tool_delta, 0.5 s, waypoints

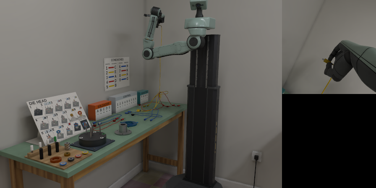R 157 -201 2403, 7 76 65, 33 -63 70, 0, tips 22 41 128, 25 67 130, 8 54 76, -14 52 67. Base. Camera 586, 0 18 98, 100 0 0

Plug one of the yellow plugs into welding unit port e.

R496515510500500500499t501508497i501492496m500499501r500500500 B500500500
